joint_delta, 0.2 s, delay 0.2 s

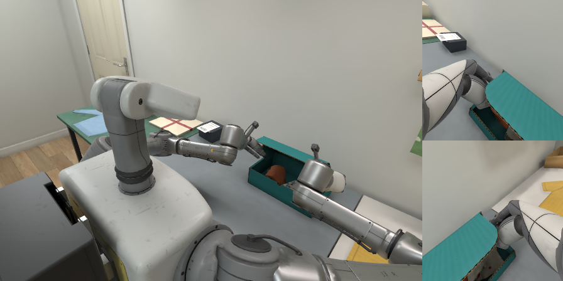R joints 62 61 -71 129 24 -82 161, 672 -169 156, 55 52 -66, 57 -80 -16, 10, tips 16 37 135, 28 69 139, 7 57 135, -11 54 131. L joints 53 40 -56 123 18 -98 149, 674 87 156, 54 -53 -66, -58 -80 17, 10, tips 16 -37 134, 26 -69 138, 6 -57 136, -11 -50 130. Torso joints 640. Base. Camera -110 -346 724, 63 59 -51, 69 -73 1

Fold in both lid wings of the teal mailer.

R460504544499497516461502t500498500i500503500m500502500r500502500 L490519508507507527488503t500501500i500498500m500498500r500498500 B500500500
